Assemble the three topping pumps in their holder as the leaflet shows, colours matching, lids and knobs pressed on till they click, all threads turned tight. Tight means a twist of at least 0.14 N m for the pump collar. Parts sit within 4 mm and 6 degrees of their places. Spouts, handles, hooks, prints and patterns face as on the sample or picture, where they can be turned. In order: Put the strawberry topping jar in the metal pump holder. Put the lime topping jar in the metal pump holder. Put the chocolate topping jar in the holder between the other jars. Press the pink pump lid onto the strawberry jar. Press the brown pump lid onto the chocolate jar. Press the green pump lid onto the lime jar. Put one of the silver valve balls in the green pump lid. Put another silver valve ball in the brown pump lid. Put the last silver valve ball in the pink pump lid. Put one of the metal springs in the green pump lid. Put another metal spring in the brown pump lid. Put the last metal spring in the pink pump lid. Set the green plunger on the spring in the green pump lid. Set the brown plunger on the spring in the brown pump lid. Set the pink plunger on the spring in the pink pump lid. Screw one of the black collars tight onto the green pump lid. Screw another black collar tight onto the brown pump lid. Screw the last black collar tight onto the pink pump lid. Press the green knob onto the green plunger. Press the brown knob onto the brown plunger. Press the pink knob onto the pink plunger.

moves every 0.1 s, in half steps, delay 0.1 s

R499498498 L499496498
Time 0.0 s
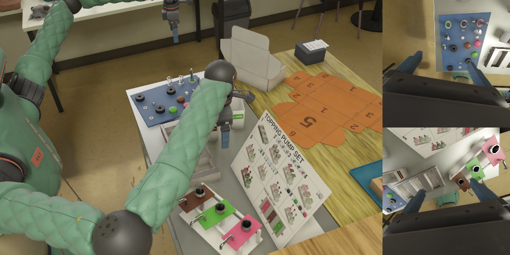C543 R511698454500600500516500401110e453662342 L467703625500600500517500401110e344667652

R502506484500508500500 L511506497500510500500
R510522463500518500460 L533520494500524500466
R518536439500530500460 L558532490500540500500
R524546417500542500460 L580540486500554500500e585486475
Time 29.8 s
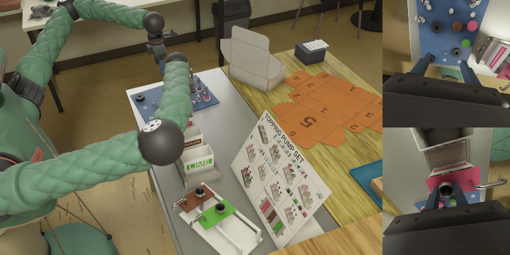C543 R475737533500600501406500467033e469659408 L450724592500600500533500406072e341676655

R499524498
R499520498
R499518498
R499520498
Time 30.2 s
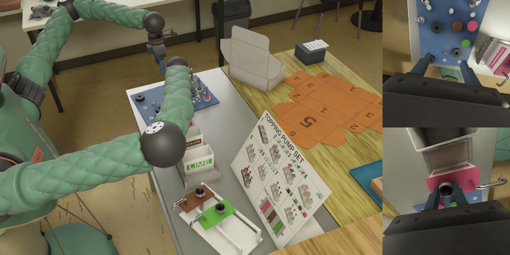C543 R475742533500600501405500467033e470662408 L450724592500600500533500406072e341676655

R499532498
R499542498
R499544496
hold
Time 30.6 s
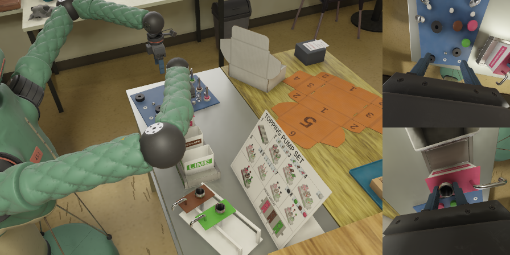C543 R475743533500600501405501467033e470663408 L450724591500600500533500406072e342676655

hold
hold
R499518496
R497502495
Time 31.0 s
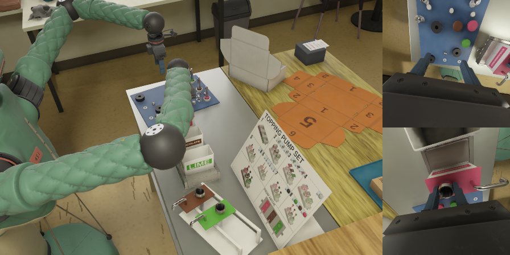C543 R475744533500600501405500467033e470664408 L450725591500600500533500406072e342676655

R497492495
R497484495e497492510
R497482495
hold
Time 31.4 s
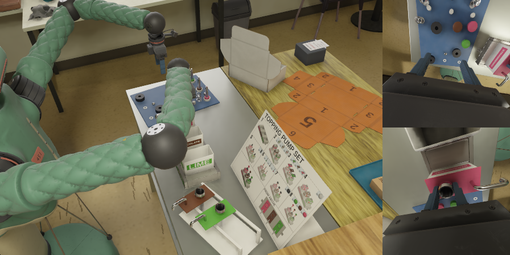C543 R475743533499600501405500467033e470663408 L451725592500600500533500406072e342676655

hold
hold
hold
R499502498
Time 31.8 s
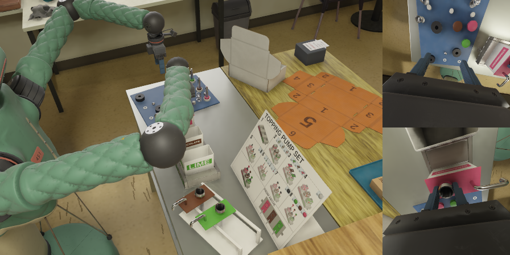C543 R475742533500600501405500467033e470662408 L450724592500600500533500406072e341676655

R499508498498500499513
R499508498
hold
hold
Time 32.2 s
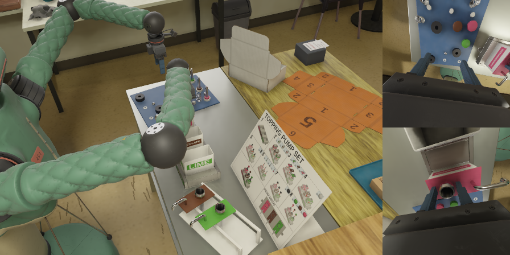C543 R475744533500600501405500467046e470663408 L450724592500600500533500406072e341676655

R499492498
R500470494
R500444485
R503424466500496500500
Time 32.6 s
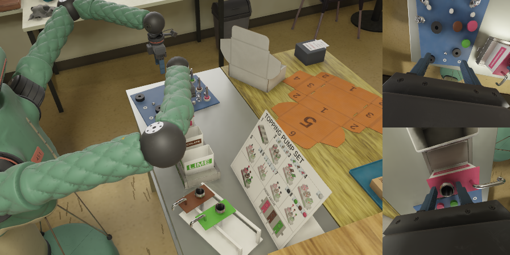C543 R475740532500600500405500467046e469662408 L450725592500600500533500406072e341676655

R506418444500494500504
R512424422500492500500e488476433
R513442408500490500500e489484425
R516458399500490500500e489496415
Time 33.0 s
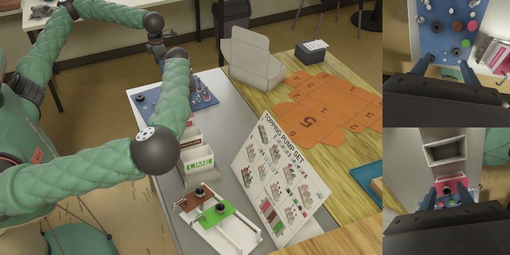C543 R477724519500600501407500463050e467655396 L450724591500600500533500406072e341676655

R516472397500490500500e490508413
R516480391500490500500e486512410
R516488392498488499500e484516411
R518494391498488499500e481520413
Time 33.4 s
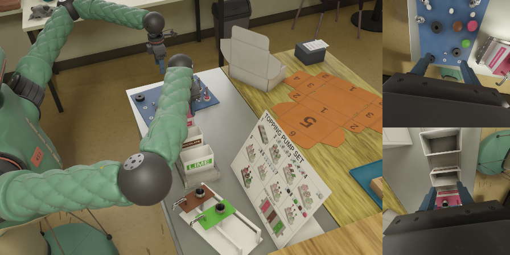C543 R481719500500600501410501457050e463654374 L450724592500600500533500406072e341676655

R518500391499488502500e481526414
R517506389499490502500e478528411
R517512389500490500500e475534413
R515518394498488499500e473532421
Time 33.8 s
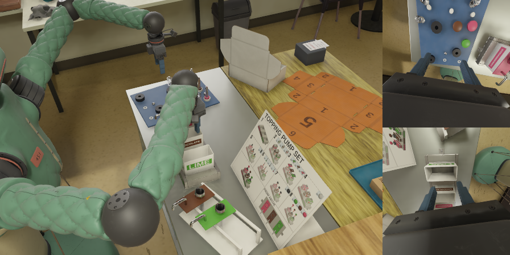C543 R485720474500600501414500448050e457658353 L450724591500600500533500406072e341676655

R518522393498488499500e471536422
R516524397500490500500e470538426
R517532395500490500500e466542425
R515542403498490499500e470544434
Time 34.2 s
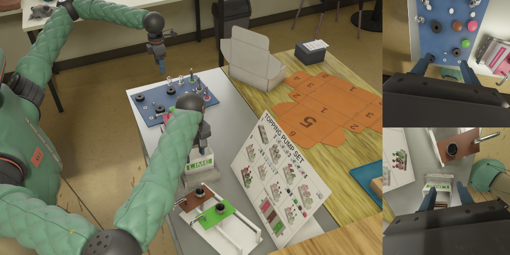C543 R489725452500600501419500441050e449664333 L450724592500600500533500406072e341676655

R512550412498492499500e473542445
R507548440500494500500e482532464
R503542464500496500500
R502524486
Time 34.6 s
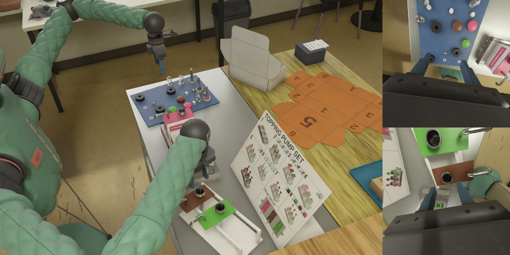C543 R492736436500600500423500437050e442672320 L450724591500600500533500406072e341676655

hold
hold
hold
R495520497
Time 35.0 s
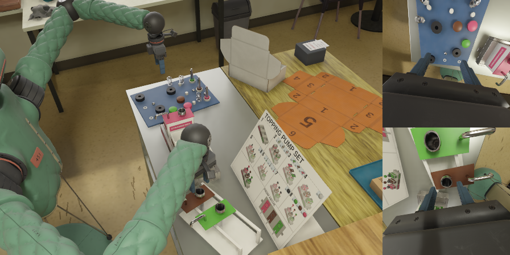C543 R492738435500600500423500436050e442674319 L450725592500600500533500406072e341676655

R493544496500498500500
R495550495
R497540497
R496522499
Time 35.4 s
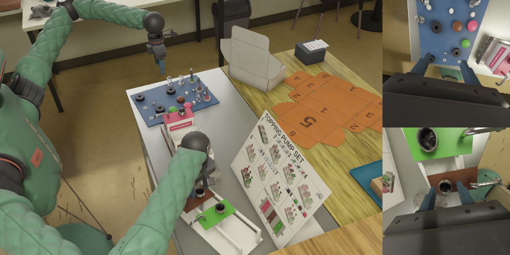C543 R491747434500600500423500436050e442678319 L450724591500600500533500406072e341676655

R496506499
hold
R499498498500500500477
hold
hold
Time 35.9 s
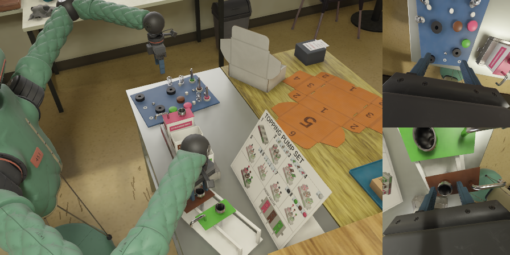C543 R491748435500600500423500436050e443679319 L450724592500600500533500406072e341676655

hold
hold
hold
R499470498e502488507
R499440498e498476506
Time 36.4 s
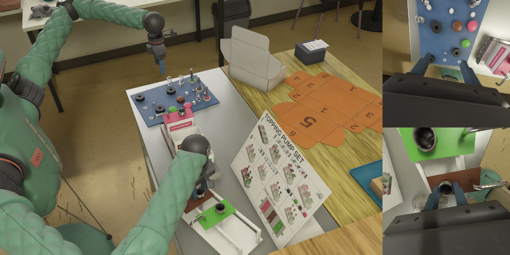C543 R491748435500600500423500436033e443679319 L450724592500600500533500406072e341676655

R498410499e497468505
R498398501e497462510
R497392518500504500500e506456524
R495404536500506500500e519460540
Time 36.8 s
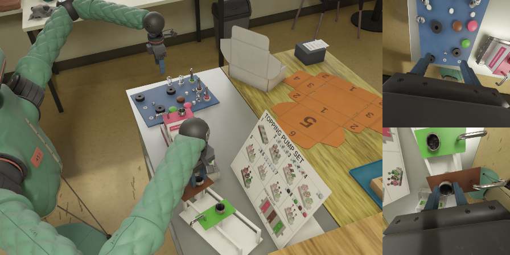C543 R491730435500600500423500436033e441672319 L450724592500600500533500406072e341676655

R492420562500508500500e530456558
R490436584500512500500e542458577
R489454596500514500500e546462586
R488464602500516500500e546464595
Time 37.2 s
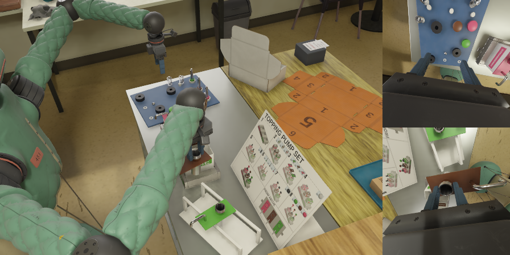C543 R490714450500600500419500442033e445662329 L450725592500600500533500406072e341676655

R485474604500516500500e543468596
R487484604501514498500e543476598
R487492606502514499500e542482602
R487500604502516501500e539486603
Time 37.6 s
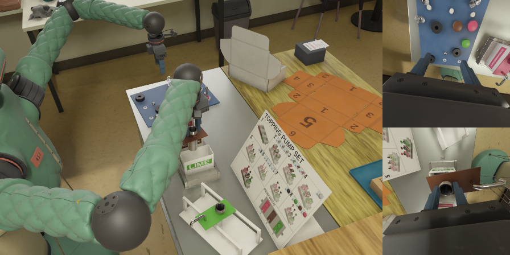C543 R487710473500600499413500451033e454654348 L450724592500600500533500406072e341676655

R487512604500516500500e538494607
R488522602500514500500e534500606
R488536594500514500500e532510599
R491548582502512501500e531520589
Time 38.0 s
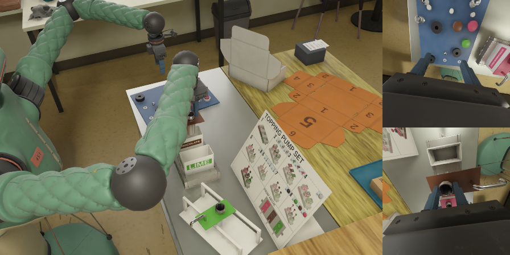C543 R485714496500600499408499462033e460651369 L450725592500600500533500406072e341676655

R495556552502508499500
R495558526
R497554505
R498554499500500500500
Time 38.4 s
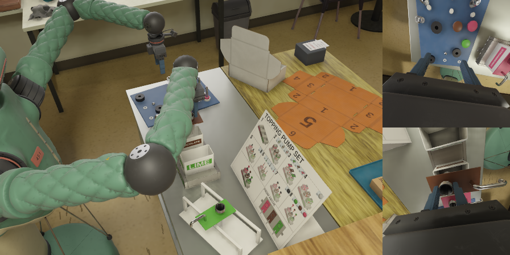C543 R484726507500600500406500466033e465654381 L450724592500600500533500406072e341676655

R499548498
R499540498
R497522497e507514512
hold
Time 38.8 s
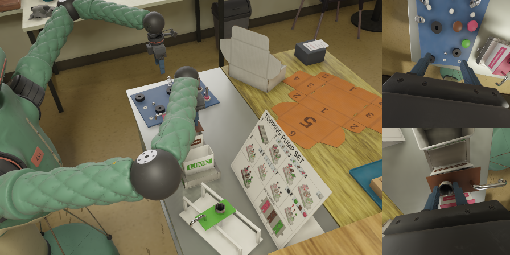C543 R484737507500600500406500466033e467660383 L450724592500600500533500406072e341676655

hold
hold
R501506498502498494500
R501518498505496489500
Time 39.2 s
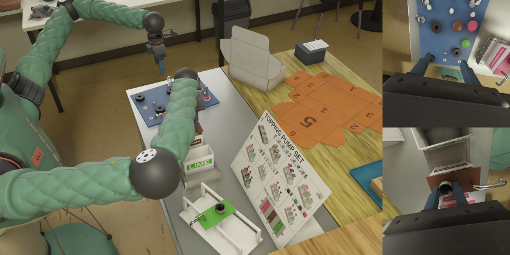C543 R484737506501600500406501466033e467660383 L450724592500600500533500406072e341676655

R499522498504498491500
R499516498
R499508498
hold
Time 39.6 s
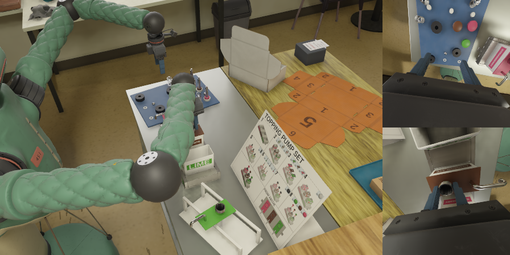C543 R484741506506600502406506465033e467661382 L450724591500600500533500406072e341676655

hold
R499514498498500506507
R499526498497500512500
R499540496
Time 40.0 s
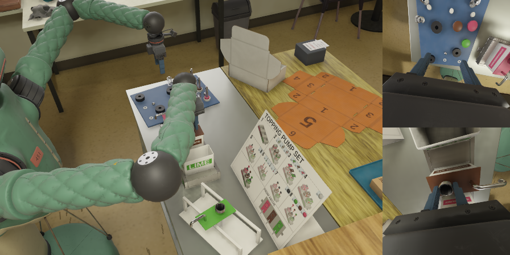C543 R484742506503600500406503465033e468662382 L450724592500600500533500406072e341676655

R499552496
R499542496
hold
hold
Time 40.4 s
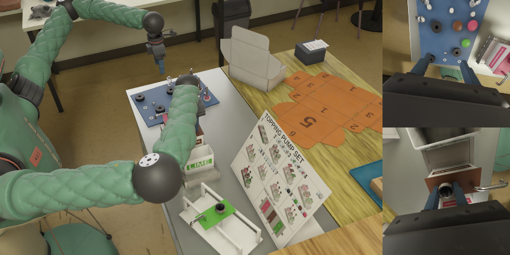C543 R484744506500600500406500465033e469664383 L450724591500600500533500406072e342676655

hold
R499522496
R499504496
R499494496e500496508
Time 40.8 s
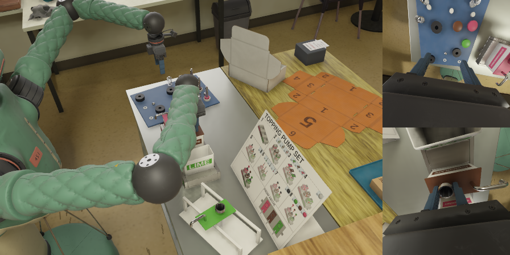C543 R484744506500600500406500465033e469664383 L450725592500600500533500406072e342676655

R499484498
R497482497
R497486497501500498500
hold
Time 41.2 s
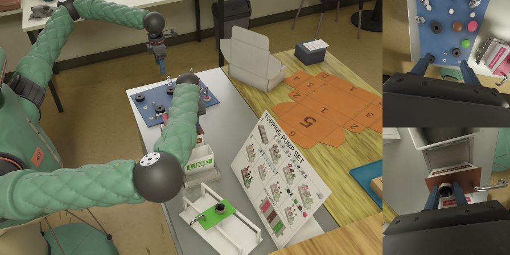C543 R484742506500600500406500465033e468663383 L451724592500600500533500406072e341676655

hold
R499504498
R499510498500500500513
hold
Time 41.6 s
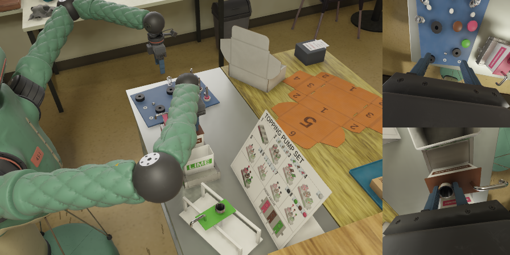C543 R484743506500600500406500465033e468663383 L450724592500600500533500406072e341676655

hold
hold
R499494498
R500472494
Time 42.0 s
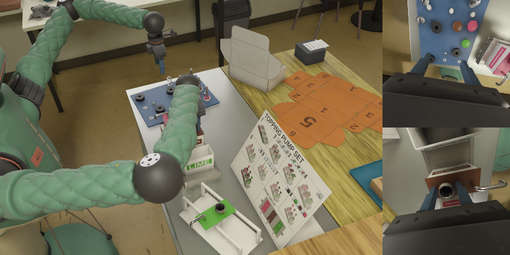C543 R484743506500600500406500465046e468663383 L450724592500600500533500406072e341676655

R502444486
R508426463500498500500
R515422436500494500504e480474451
R521430412500492500500
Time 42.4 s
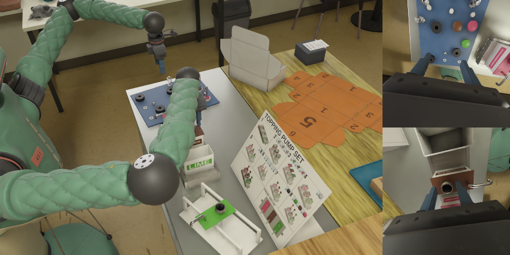C543 R486732501500600500407500464046e466660378 L450724592500600500533500406072e341676655

R524446401500492500500
R527462395500492500500
R528474394498492499500e475510421
R526482391498492499500e473512423
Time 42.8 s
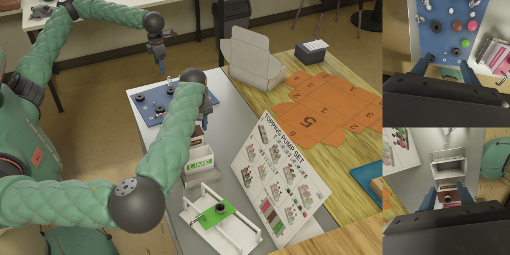C543 R492722480500600501409500458050e460657360 L450724591500600500533500406072e341676655

R526488391500492500500e471518422
R527494387500492500500e469526422
R529502388500492500500e469528428
R529508388500492500500e469532430
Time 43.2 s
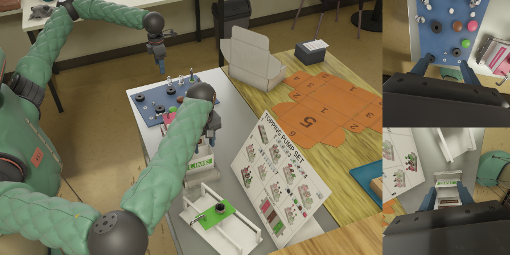C543 R498720457500600500412500453050e452660341 L450724592500600500533500406072e341676655

R529514390498492499500e470534434
R526524393498492499500e470536441
R525532395500492500500e469536444
R523544405500494500500
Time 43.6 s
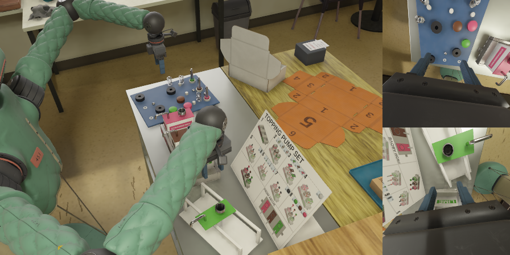C543 R504724434500600500415500447050e443666324 L450724591500600500533500406072e341676655

R520556414500494500500
R513558441
R508548471498498499500
R503526490
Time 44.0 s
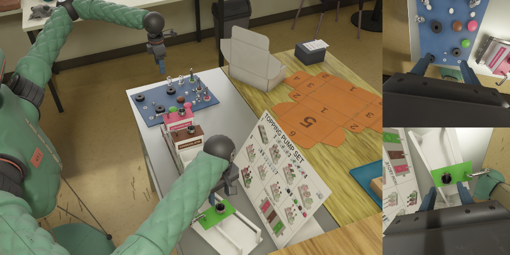C543 R508736419500600500417500444050e437675314 L450724591500600500533500406072e341676655

R499506498
R496498499
hold
hold
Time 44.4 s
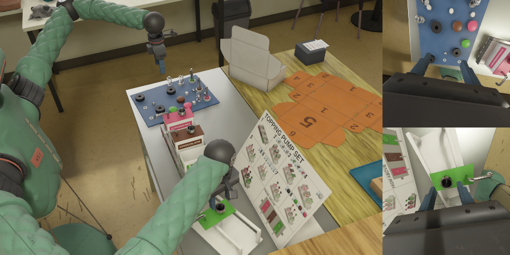C543 R508738418500600500417500444050e437676313 L450724592500600500533500406072e341676655

hold
R499522498
R498544499e511512507
R499552498
R499538498
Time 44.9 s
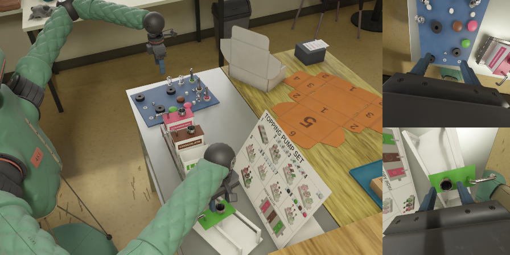C543 R508744418500600500417500444050e437678313 L450724591500600500533500406072e341676655

R497522497
hold
hold
R498496499502500501477
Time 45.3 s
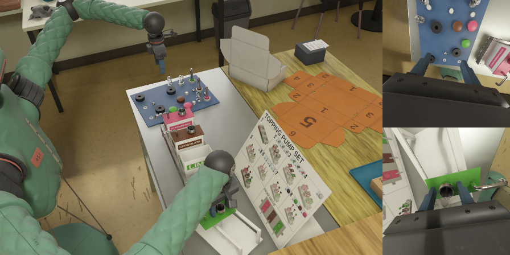C543 R508749418500600500417500444050e438680313 L450724591500600500533500406072e341676655

hold
hold
hold
hold
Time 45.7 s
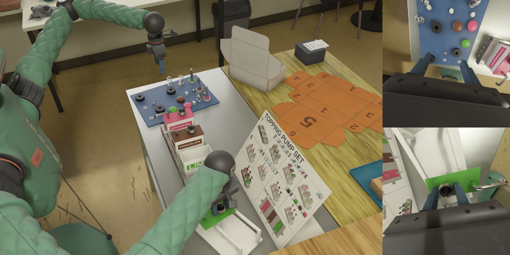C543 R508749418500600500417500444037e438680313 L450724591500600500533500406072e341676655

hold
R499498498500500500494
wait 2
R499470498
R499440498
R498412499e501468511
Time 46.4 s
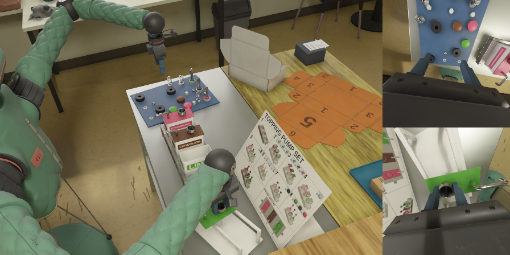C543 R508745418500600500417500444033e438679313 L450724591500600500533500406072e341676655

R498400501e501462513
R494398517500502500500e509462523
R488410538500504500500e518464534
R483430564498508499500e532460552
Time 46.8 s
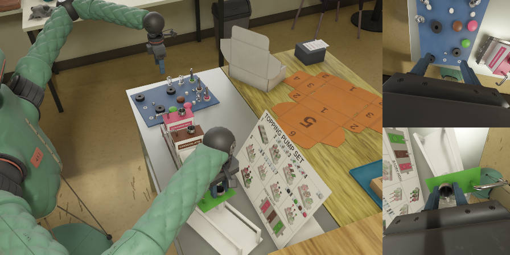C543 R507726421500600500417500445033e436672314 L450724591500600500533500406072e341676655

R480444586500510500500e541462564
R476458599500512500500e545466572
R473468603500512500500e546470576
R471478604500514500500e545472580
